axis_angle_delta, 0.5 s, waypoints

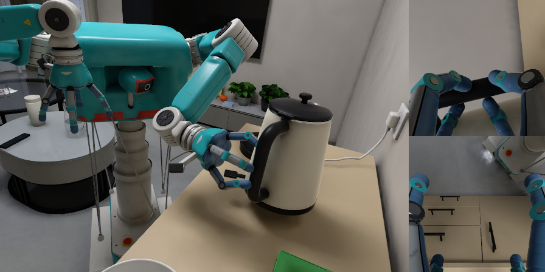R 388 -142 945, 0 0 -100, 0 100 0, 126, tips 0 -73 123, 72 0 123, 0 72 123, -72 0 123. L 699 167 954, 87 49 -1, 28 -51 -81, 43, tips 0 27 122, 17 0 118, 0 -30 123, -18 0 119. Camera 1035 -55 1219, -83 31 -46, 31 95 7

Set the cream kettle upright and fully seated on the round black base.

right position: -0.1 -0.1 0.0; rotation: 0.17 -0.99 0.00 0.1
left position: -15.7 12.0 0.5; rotation: 0.14 0.05 0.99 16.7; gripper: 2.9; thumb: 0.0 -2.3 -1.2; index: -2.2 0.0 -1.3; middle: 0.0 3.7 -2.1; ring: 2.4 0.0 -1.5
